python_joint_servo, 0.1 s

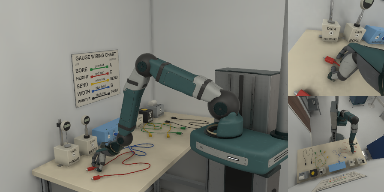R joints 68 59 106 -31 44, 313 -539 -3, 49 -10 -87, -20 -98 0, 20, tips 17 23 106, 17 71 107, 7 44 69. Torso joints 699. Base. Camera 930 569 626, -63 -74 -22, -76 65 -3
arm.servo_j([1.190, 1.033, 1.853, -0.549, 0.764])
arm.gripper.move(0.020)
arm.move_thumb(0.017, 0.023, 0.106)
arm.move_index(0.017, 0.071, 0.107)
arm.move_middle(0.007, 0.044, 0.069)
torso.move(0.699)
base.move(0.000, 0.000, 0.000)

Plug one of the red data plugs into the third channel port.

arm.servo_j([1.190, 1.016, 1.863, -0.543, 0.764])
arm.move_thumb(0.016, 0.024, 0.106)
arm.move_index(0.017, 0.070, 0.107)
arm.move_middle(0.006, 0.044, 0.073)
